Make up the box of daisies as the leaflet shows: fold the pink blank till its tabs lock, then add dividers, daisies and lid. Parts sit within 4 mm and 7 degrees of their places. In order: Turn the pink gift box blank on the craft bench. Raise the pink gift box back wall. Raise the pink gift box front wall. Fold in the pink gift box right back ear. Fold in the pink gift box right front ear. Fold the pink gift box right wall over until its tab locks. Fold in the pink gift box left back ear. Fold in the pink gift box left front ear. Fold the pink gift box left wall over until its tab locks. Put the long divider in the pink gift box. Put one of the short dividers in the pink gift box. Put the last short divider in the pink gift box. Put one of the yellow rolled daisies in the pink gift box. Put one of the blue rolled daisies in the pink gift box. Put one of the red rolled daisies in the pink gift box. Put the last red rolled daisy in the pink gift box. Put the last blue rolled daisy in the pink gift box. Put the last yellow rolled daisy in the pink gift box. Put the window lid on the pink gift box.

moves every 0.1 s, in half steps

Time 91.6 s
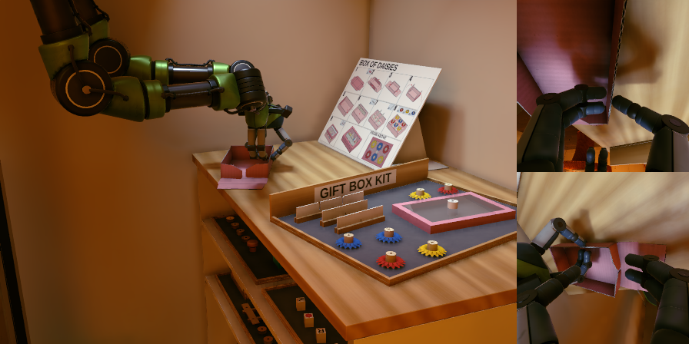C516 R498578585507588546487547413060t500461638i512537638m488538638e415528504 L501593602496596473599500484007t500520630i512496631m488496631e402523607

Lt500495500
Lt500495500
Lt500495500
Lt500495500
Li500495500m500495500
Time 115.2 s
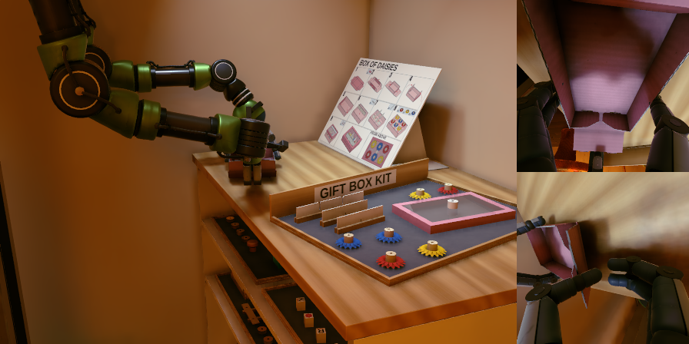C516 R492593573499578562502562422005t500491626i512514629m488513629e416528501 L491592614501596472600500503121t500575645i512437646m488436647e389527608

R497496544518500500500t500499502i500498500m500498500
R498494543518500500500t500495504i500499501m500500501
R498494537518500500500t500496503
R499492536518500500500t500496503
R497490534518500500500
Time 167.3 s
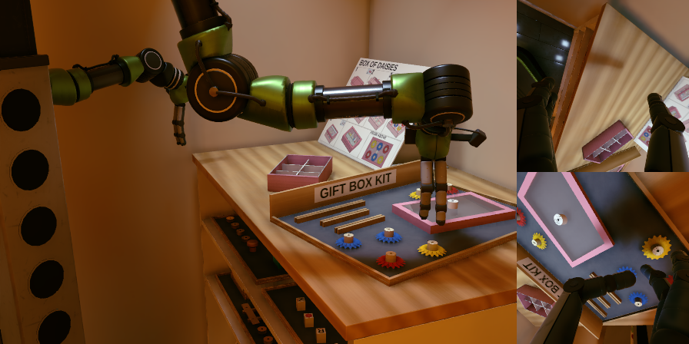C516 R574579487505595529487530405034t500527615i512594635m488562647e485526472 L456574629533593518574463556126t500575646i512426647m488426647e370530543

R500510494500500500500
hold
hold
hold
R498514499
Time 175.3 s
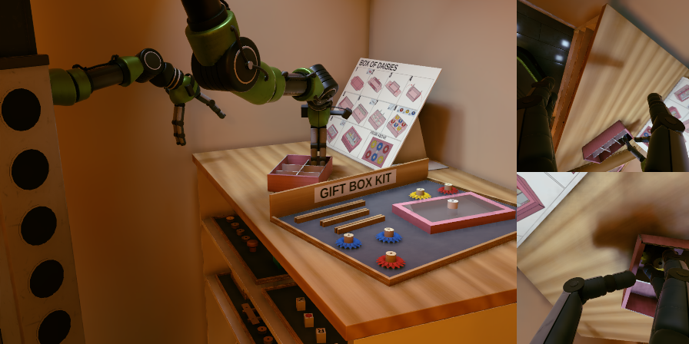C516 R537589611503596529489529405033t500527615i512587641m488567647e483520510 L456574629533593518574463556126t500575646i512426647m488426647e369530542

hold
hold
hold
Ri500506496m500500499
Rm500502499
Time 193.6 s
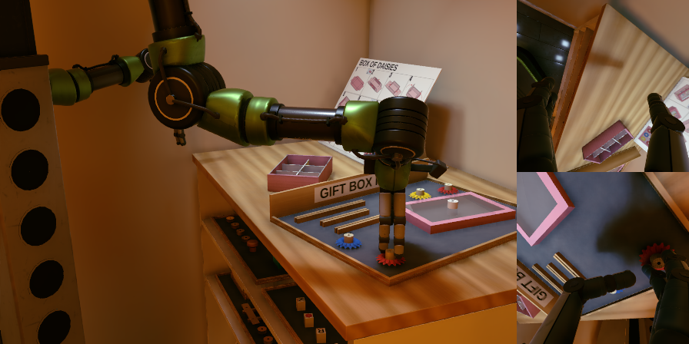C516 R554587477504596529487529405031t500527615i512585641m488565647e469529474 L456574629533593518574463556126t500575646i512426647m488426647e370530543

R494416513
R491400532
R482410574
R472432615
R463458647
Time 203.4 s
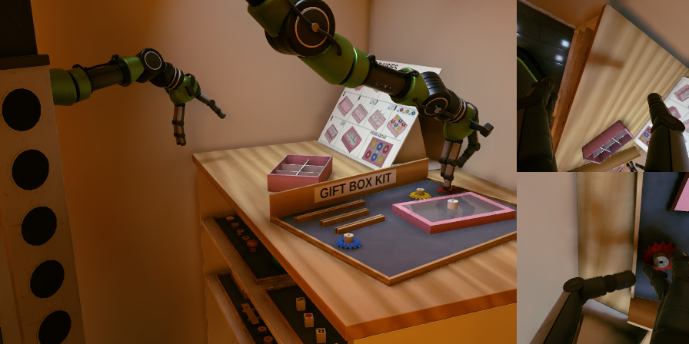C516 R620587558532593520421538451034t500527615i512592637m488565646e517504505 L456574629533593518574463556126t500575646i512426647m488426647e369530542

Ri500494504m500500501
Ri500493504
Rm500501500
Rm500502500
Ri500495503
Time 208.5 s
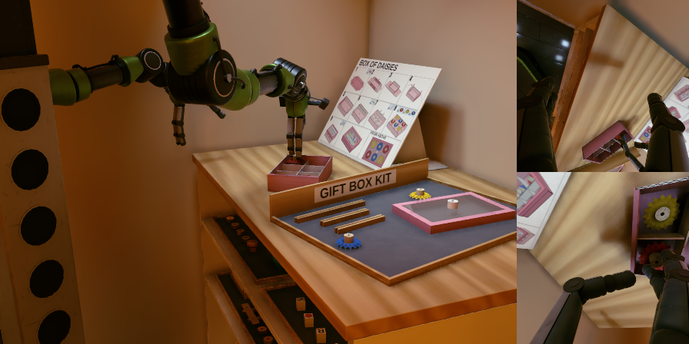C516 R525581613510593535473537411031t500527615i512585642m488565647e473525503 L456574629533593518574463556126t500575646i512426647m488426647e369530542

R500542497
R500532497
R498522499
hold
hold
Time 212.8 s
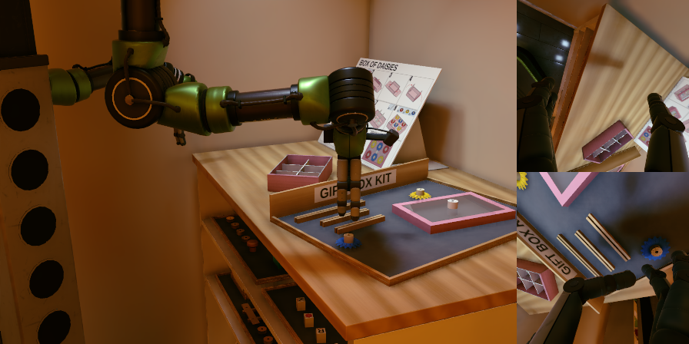C516 R540579497504595529486530406035t500527615i512594635m488565647e450529479 L456574629533593518574463556126t500575646i512426647m488426647e370530543

hold
R498502499
hold
hold
R498514499
R498530499
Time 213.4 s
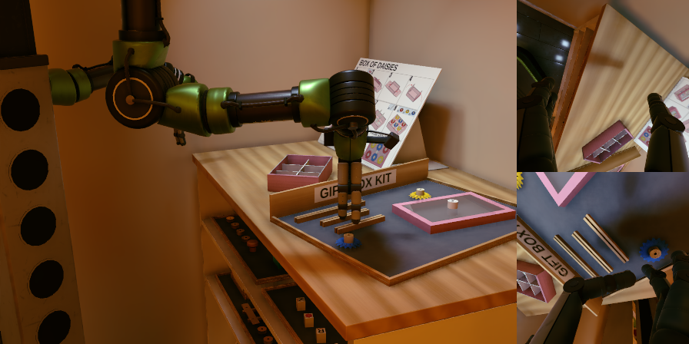C516 R540581497504596529487529405035t500527615i512594635m488565647e450529479 L456574629533593518574463556126t500575646i512426647m488426647e370530543

R498540499
R498540499
R498532499
R498524499
R498514499
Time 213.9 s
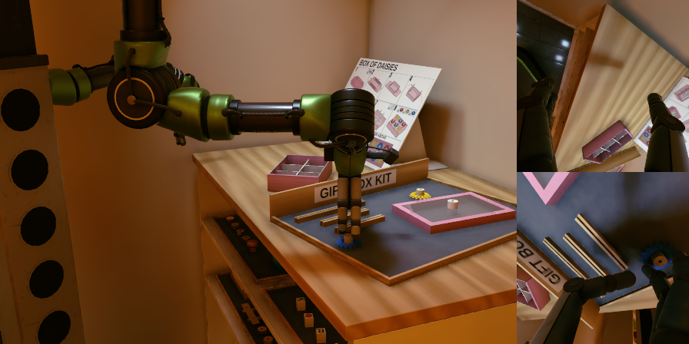C516 R540588497504596529486529405035t500527615i512594635m488565647e451529479 L456574629533593518574463556126t500575646i512426647m488426647e370530543

hold
hold
hold
hold
Ri500494504m500503499
hold
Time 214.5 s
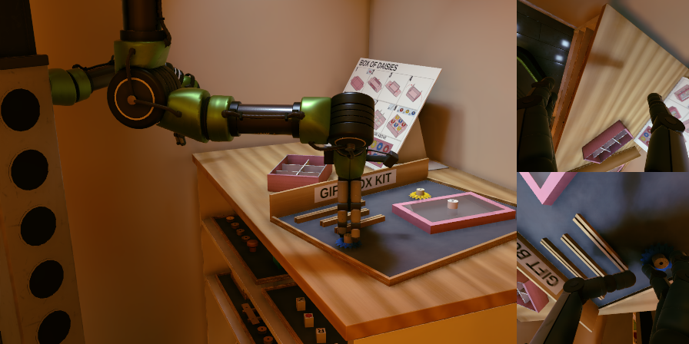C516 R540589497504596529486529405035t500527615i512592637m488566647e451529479 L456574629533593518574463556126t500575646i512426647m488426647e370530543

Ri500494504
Ri500494503m500501500
Ri500494503
Ri500494503
Ri500497502m500501500
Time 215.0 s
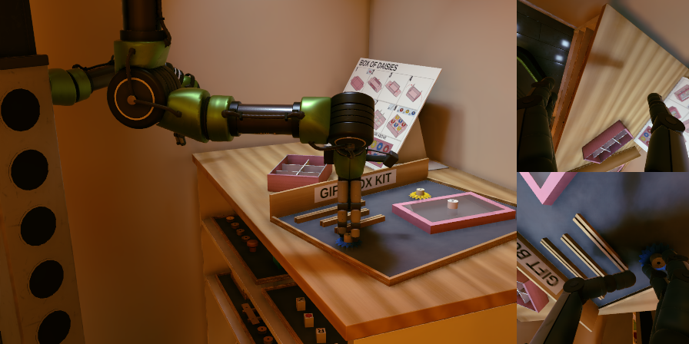C516 R540589497504596528486529405031t500527615i512586640m488565647e451529479 L456574629533593518574463556126t500575646i512426647m488426647e370530543

hold
hold
R498474499m500503499
R499446502m500504499
R495416512
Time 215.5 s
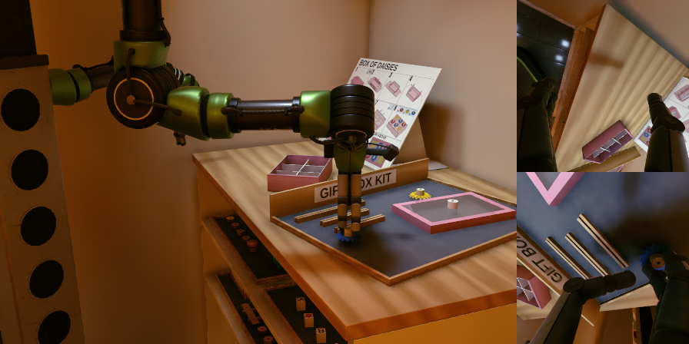C516 R540584497504596528486529405032t500527615i512586641m488565647e451529479 L456574629533593518574463556126t500575646i512426647m488426647e370530543

R493400530
R483410570
R477430611502498501500
R470456642
R467474658
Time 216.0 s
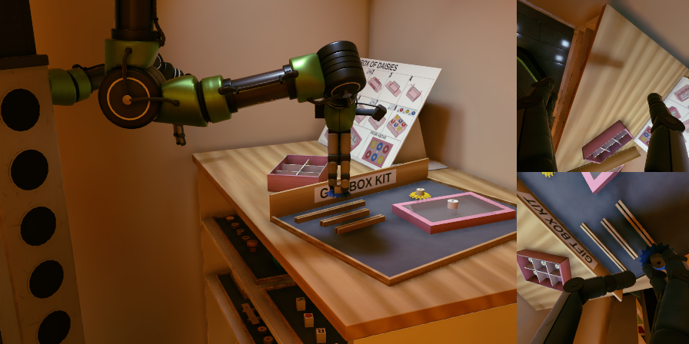C516 R536570515503596528487528405032t500527615i512586640m488566647e447529478 L456574629533593518574463556126t500575646i512426647m488426647e370530543

R465486663
R465494666
R465496666
R466498668504498498500
R466498668
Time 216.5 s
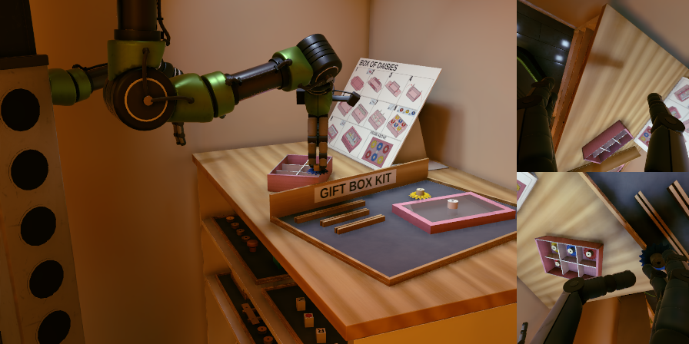C516 R530569547503596528487528405032t500527615i512586640m488566647e449529473 L456574629533593518574463556126t500575646i512426647m488426647e370530543

R465500669
R465498669
R465498669
R464500668501498498500
R465506666
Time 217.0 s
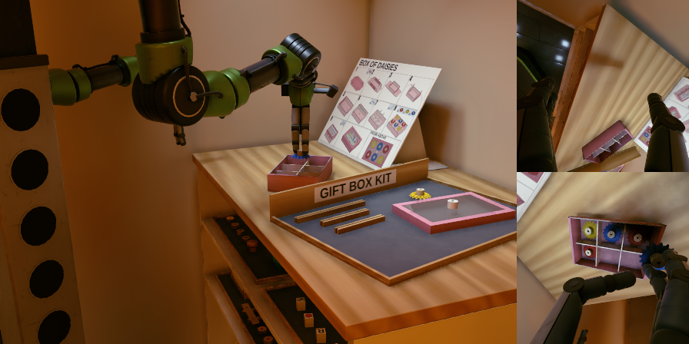C516 R523569580503596528488528405032t500527615i512586640m488566647e461530481 L456574629533593518574463556126t500575646i512426647m488426647e370530543

R468526653
R473546632
R481552588
R489544548
R496528517
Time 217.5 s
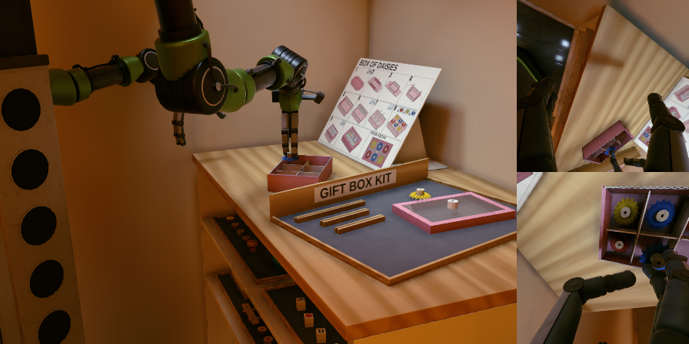C516 R518577601504596528489529405032t500527615i512586640m488566647e469528494 L456574629533593517574463556126t500575646i512426647m488426647e369530542

hold
hold
hold
hold
hold
R498510499502500501500
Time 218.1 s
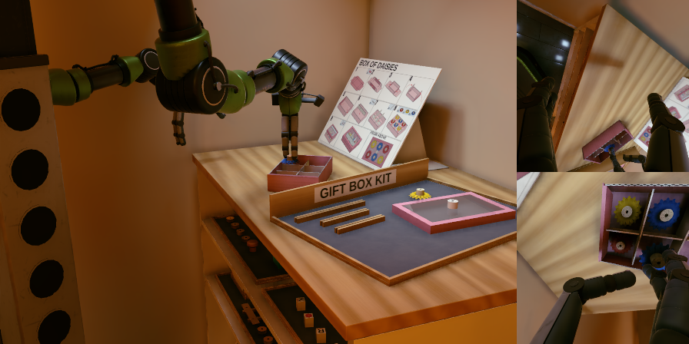C516 R518578601504596529489529405032t500527615i512586640m488566647e469528494 L456574629533593518574463556126t500575646i512426647m488426647e369530542

R497522497
R498538496
R498546496500498500500
R500546497
R498542499
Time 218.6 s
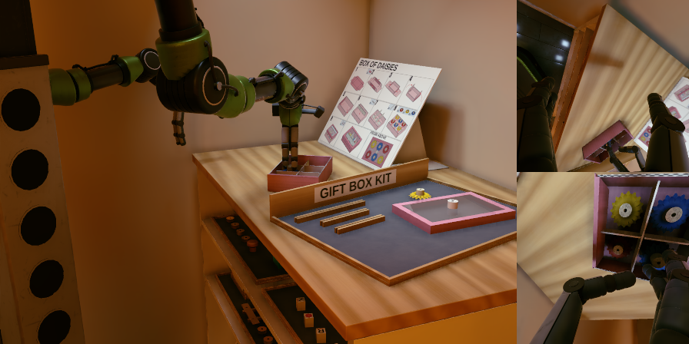C516 R518586601503596529489529405032t500527615i512586640m488566647e469528495 L456574629533593518574463556126t500575646i512426647m488426647e369530542

R500532500
R498522499
hold
hold
hold
hold
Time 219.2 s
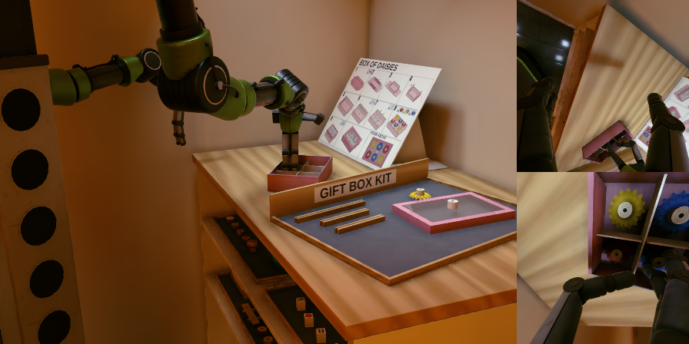C516 R518590601503596529489529405032t500527615i512586640m488566647e469527495 L456574629533593518574463556126t500575646i512426647m488426647e369530542

Ri500506496m500500499
Rm500501499
Ri500506496m500502499
Ri500505497m500499500
Ri500502498m500497500
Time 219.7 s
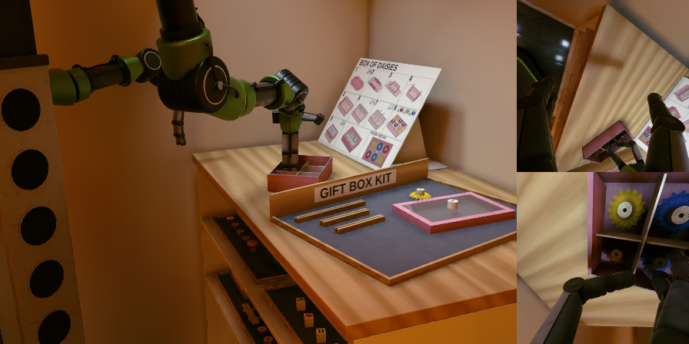C516 R518590601503596529489529405036t500527615i512594636m488566646e470527495 L456574629533593518574463556126t500575646i512426647m488426647e369530542

Ri500501499
Ri500501500m500497500
Ri500499501
Ri500500501
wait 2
R498492499i500502498
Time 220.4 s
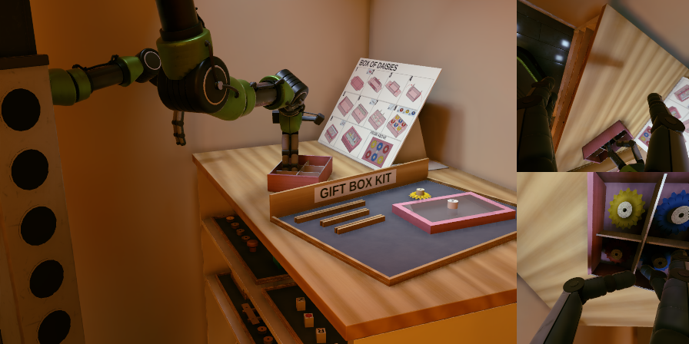C516 R518590601503596529489529405035t500527615i512595636m488562646e469527495 L456574629533593518574463556126t500575646i512426647m488426647e369530542

R498480499
R498454499
R504428495i500499500
R531416479500496500500i500498501
R562416458500490500500
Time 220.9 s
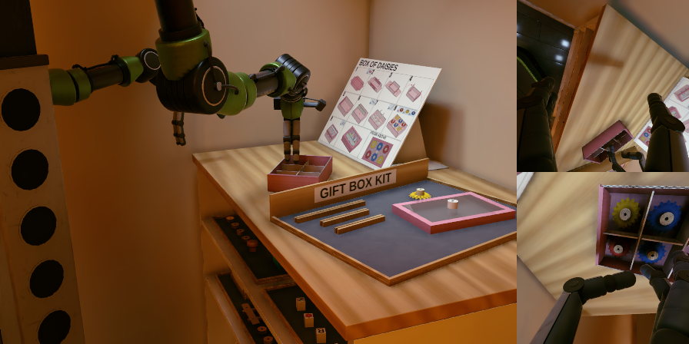C516 R520579599503596529490529405034t500527615i512595635m488562646e469528494 L456574629533593518574463556126t500575646i512426647m488426647e369530542

R598438433500484500500
R623462415500482500500
R638482404500480500500
R645490399500480500500
R647494399500480500500
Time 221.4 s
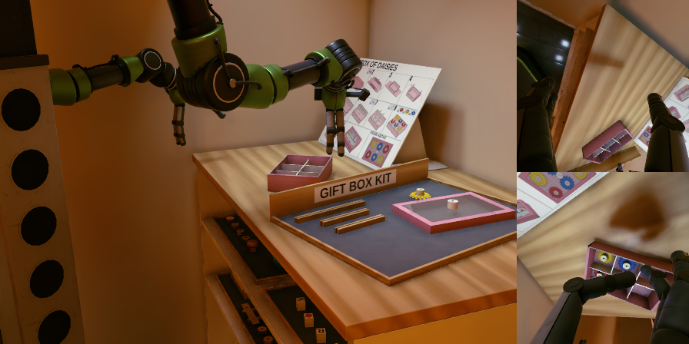C516 R545573583499596529502529404034t500527615i512594635m488562646e478526495 L456574629533593518574463556126t500575646i512426647m488426647e369530542

R646496398500480500500
R646498398500480500500
R645500399500480500500
R638514404500480500500
R625530414498482499500
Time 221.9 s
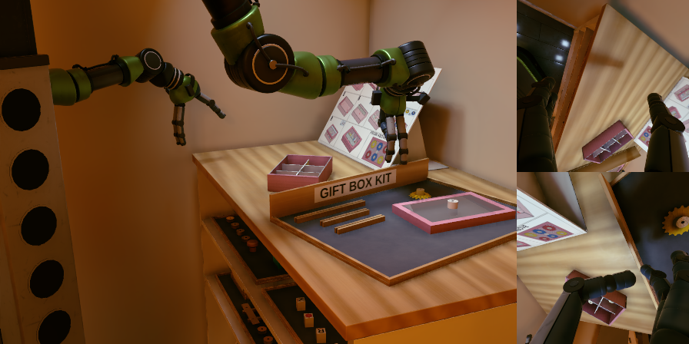C516 R574574564494595529515530406034t500527615i512594635m488562646e499519496 L456574629533593518574463556126t500575646i512426647m488426647e369530542

R587538437498486499500
R546536463
R516524484
R501512496
hold
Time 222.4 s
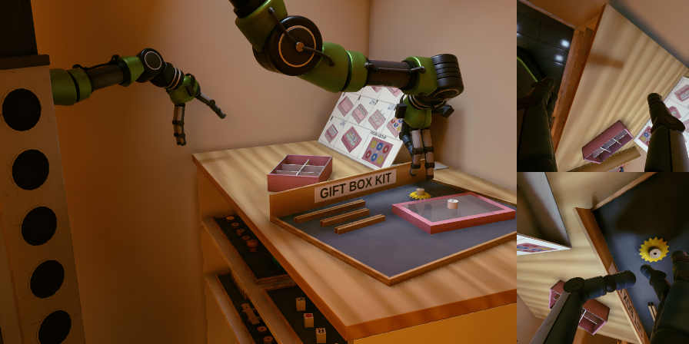C516 R583580558493596529520529406034t500527615i512594635m488562646e511512497 L456574629533593518574463556126t500575646i512426647m488426647e369530542

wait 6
R497498500
hold
hold
hold
R497512500
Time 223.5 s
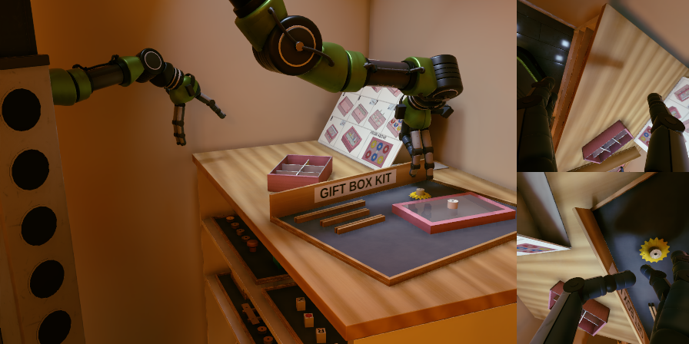C516 R583581559494596528520529406034t500527615i512594635m488562646e511512497 L456574629533593518574463556126t500575646i512426647m488426647e369530542

R497526500
R496536499
R496538499
R497530500
R497522500
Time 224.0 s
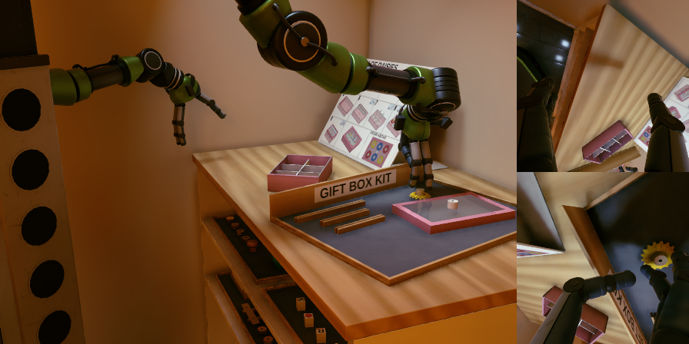C516 R583587559493596528520529406034t500527615i512594635m488562646e513510498 L456574629533593518574463556126t500575646i512426647m488426647e369530542

hold
hold
R498500499
hold
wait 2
Ri500496503m500501500
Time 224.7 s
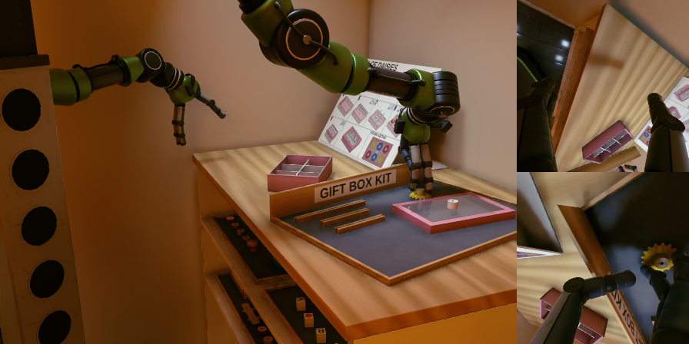C516 R583589559494596528520529406034t500527615i512594635m488562646e514509498 L456574629533593518574463556126t500575646i512426647m488426647e369530542

Ri500494504
Ri500494504m500501501
Ri500494504
Ri500495503m500501500
Ri500495503m500502500
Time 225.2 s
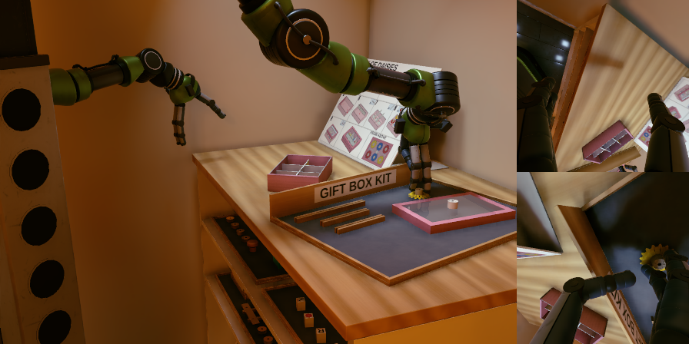C516 R583589559494596528520529406031t500527615i512587641m488564647e514509498 L456574629533593518574463556126t500575646i512426647m488426647e369530542

Rm500503500
Ri500497502
Ri500496502m500504499
Ri500494503m500505499
Rm500507498
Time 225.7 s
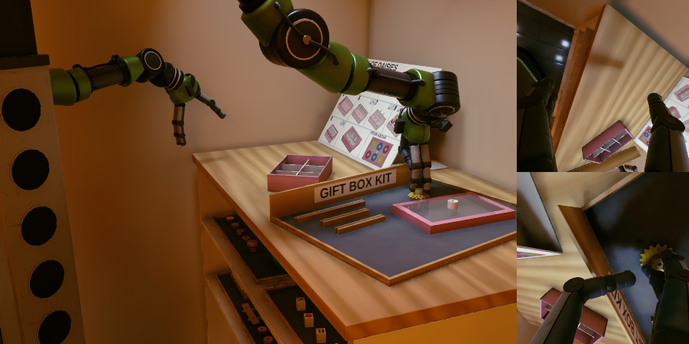C516 R583589559494596528520529406030t500527615i512584642m488565647e514509498 L456574629533593518574463556126t500575646i512426647m488426647e369530542

Ri500494503
Rm500507498
hold
R496494499
R496472499
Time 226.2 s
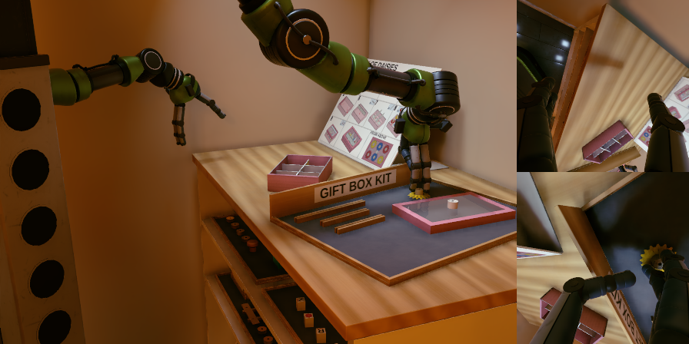C516 R583589559494596528520529406031t500527615i512584642m488565647e514509498 L456574629533593518574463556126t500575646i512426647m488426647e369530542

R494444500
R482414506501506498500
R460396516500514500500
R418408533500522500500
R379430550500526500500
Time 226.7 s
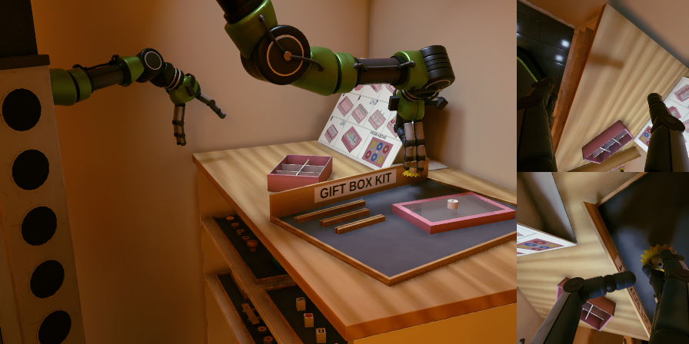C516 R578574561496596529514529405031t500527615i512584642m488566647e503517496 L456574629533593518574463556126t500575646i512426647m488426647e369530542

R349458561502530501500
R337474567502530501500
R331486570503532500500
R331492570503532500500
R331498570503532500500
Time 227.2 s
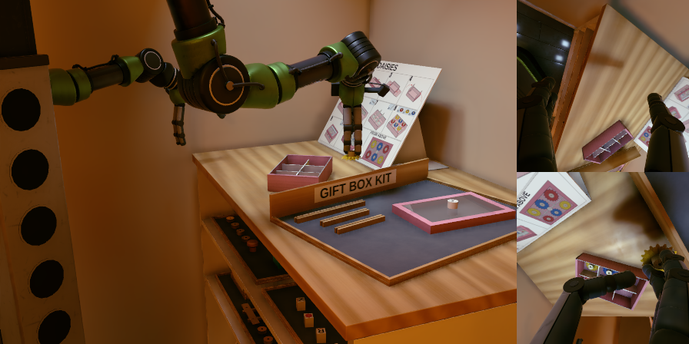C516 R548569573502596529494529404031t500527615i512584642m488566647e476527490 L456574629533593518574463556126t500575646i512426647m488426647e369530542

R336504568503530500500
R345522563503530500500
R364540556503528500500
R405548538503522500500
R446546520502514501500
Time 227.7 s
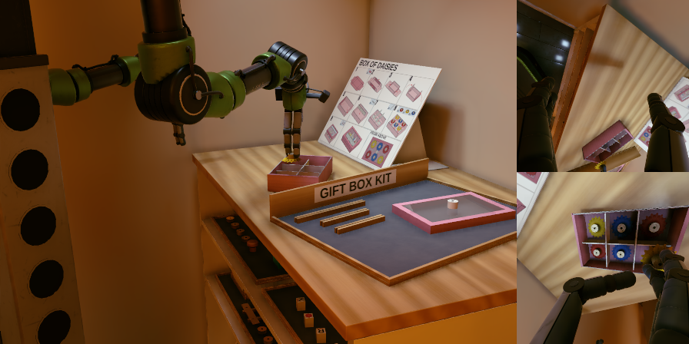C516 R520574585508596528476529408031t500527615i512584642m488566647e462530482 L456574629533593518574463556126t500575646i512426647m488426647e370530542

R479532506
hold
hold
hold
hold
R498498499
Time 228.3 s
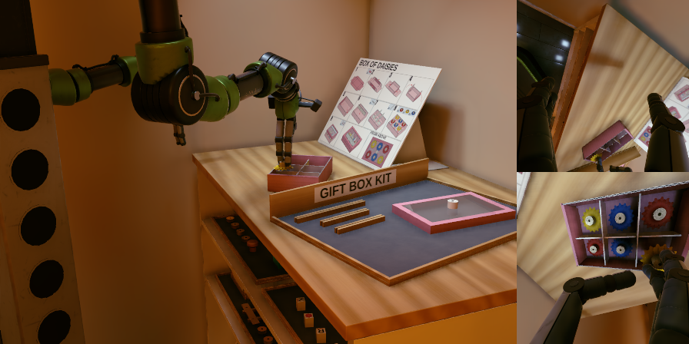C516 R517578586508596528473529408031t500527615i512584642m488566647e461530481 L456574629533593518574463556126t500575646i512426647m488426647e370530542

hold
R500504500
R503516500500500497500
R504530498
R504542498
R501546498
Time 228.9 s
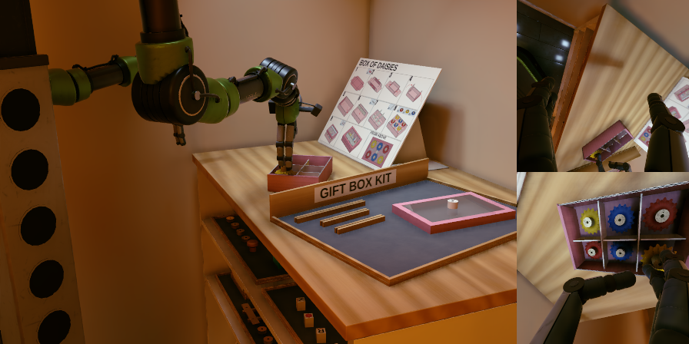C516 R518582586509596528473529408031t500527615i512584642m488566647e461530482 L456574629533593518574463556126t500575646i512426647m488426647e369530542

R500544500
R498536499
R498526499
R498516499
hold
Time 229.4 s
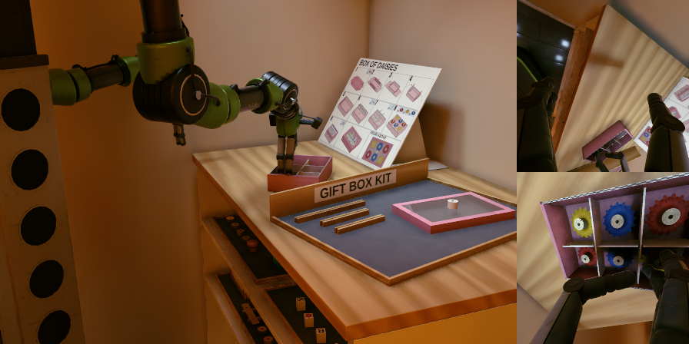C516 R518589586509596528473529408031t500527615i512584642m488566647e462530482 L456574629533593518574463556126t500575646i512426647m488426647e369530542

hold
hold
hold
hold
R500500497
hold
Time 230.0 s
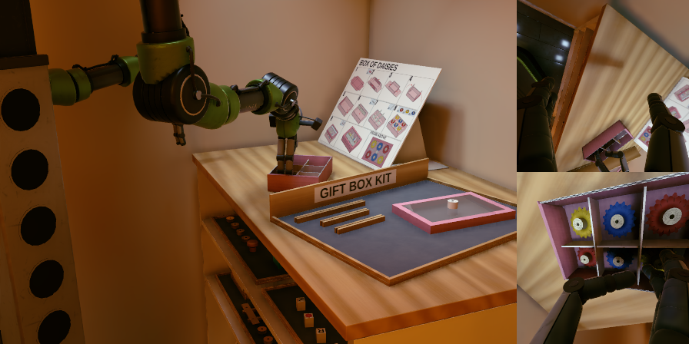C516 R518589586509596528473529408031t500527615i512584642m488566647e462530482 L456574629533593518574463556126t500575646i512426647m488426647e369530542

hold
R500500497
hold
hold
Ri500507496m500500499
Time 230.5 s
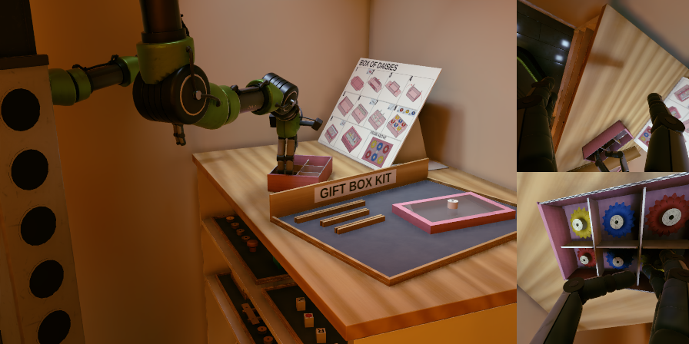C516 R518590586509596528473529408031t500527615i512584642m488566647e462530482 L456574629533593518574463556126t500575646i512426647m488426647e369530542

hold
Ri500507496
Ri500506496
hold
hold
